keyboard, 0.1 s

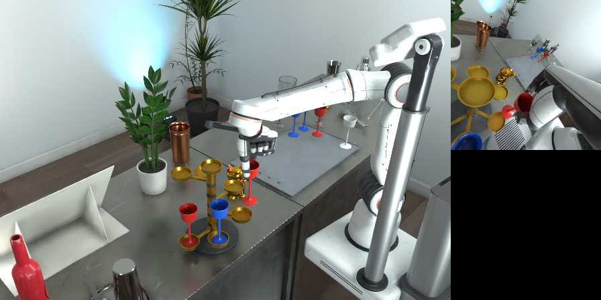R 82 818 1222, 2 100 0, 29 -1 96, 32, tips 21 29 176, 21 100 178, 9 64 89, -14 61 80, -31 59 72. Base. Camera 1115, 0 53 85, 100 0 0

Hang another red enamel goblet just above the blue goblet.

> a7 f3 s8 x15
